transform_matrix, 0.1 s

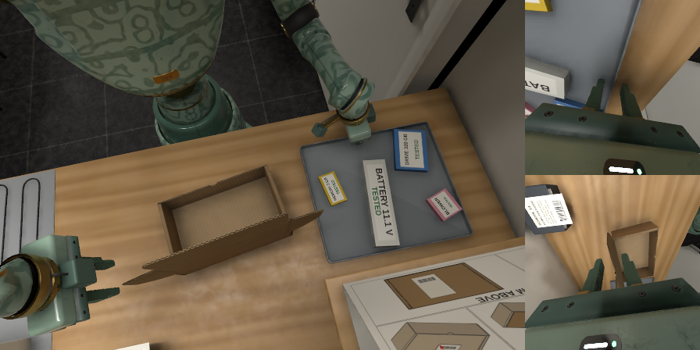R 574 -167 1069, -1 18 -98, -100 2 1, 33. L 401 397 822, 4 26 -96, -99 17 0, 30. Base. Camera 681 84 1578, -33 6 -94, 35 94 -6
right matrix: -0.025 -1.000 -0.010 0.574 -0.983 0.023 0.182 -0.167 -0.182 0.015 -0.983 1.069; gripper: 0.033
left matrix: -0.161 -0.986 0.045 0.401 -0.951 0.167 0.259 0.397 -0.263 -0.001 -0.965 0.822; gripper: 0.030
base: 0.000 0.000 0.000

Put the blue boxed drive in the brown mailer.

right matrix: -0.025 -1.000 -0.011 0.574 -0.983 0.023 0.182 -0.167 -0.182 0.015 -0.983 1.069
left matrix: -0.161 -0.986 0.045 0.401 -0.952 0.167 0.259 0.396 -0.262 -0.001 -0.965 0.844
